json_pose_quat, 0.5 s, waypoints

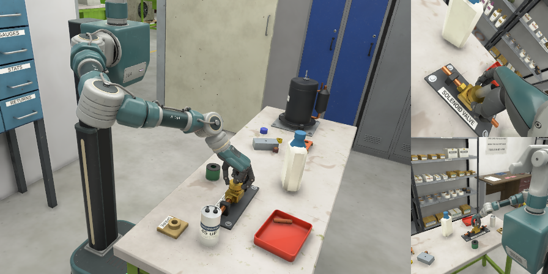R 591 -118 921, -1 2 -100, 97 24 -1, 36, tips 14 22 124, 24 73 125, 6 73 126, -10 42 57, -22 42 51. Base. Camera 854 -996 1525, -36 82 -44, 90 43 7
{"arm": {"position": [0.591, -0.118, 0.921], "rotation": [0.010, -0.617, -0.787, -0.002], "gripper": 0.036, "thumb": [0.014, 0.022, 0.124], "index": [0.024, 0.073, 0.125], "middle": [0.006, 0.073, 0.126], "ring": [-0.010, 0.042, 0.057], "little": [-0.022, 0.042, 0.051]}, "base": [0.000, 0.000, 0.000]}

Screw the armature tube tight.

{"arm": {"position": [0.591, -0.117, 0.921], "rotation": [0.003, -0.914, -0.406, -0.001], "gripper": 0.021, "thumb": [0.018, 0.038, 0.120], "index": [0.023, 0.064, 0.124], "middle": [0.006, 0.063, 0.123], "ring": [-0.011, 0.042, 0.056], "little": [-0.021, 0.041, 0.051]}}
